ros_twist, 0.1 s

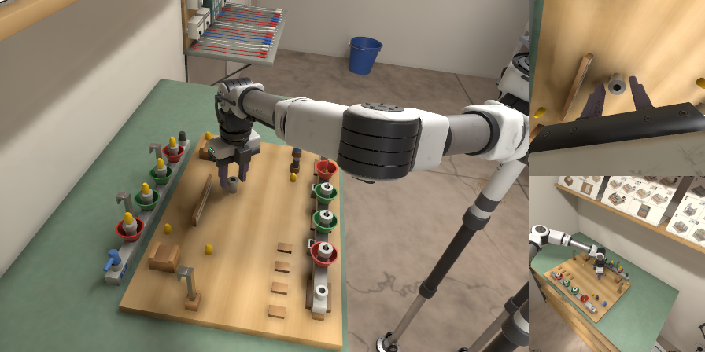R 758 -51 59, 0 0 -100, -72 -69 0, 42. Base. Camera 638 628 652, 5 -77 -64, -99 -14 9

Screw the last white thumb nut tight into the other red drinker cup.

twist: {linear: {x: 0.000, y: 0.000, z: 0.000}, angular: {x: 0.00, y: 0.00, z: 0.00}}
gripper: {position: 0.018}
cmd_vel: {linear: {x: 0.000, y: 0.000}, angular: {z: 0.00}}
